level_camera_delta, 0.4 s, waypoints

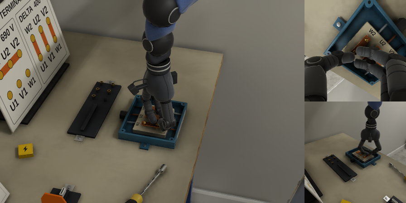R 37 884 1071, 5 100 2, -40 0 91, 0, tips 0 -12 159, 15 11 161, -15 8 159. Base. Camera 1718, 1 60 80, 100 -2 0

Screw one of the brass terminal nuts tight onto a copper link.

R500499494500582500500t500501498i500495498m500500500 B500500500
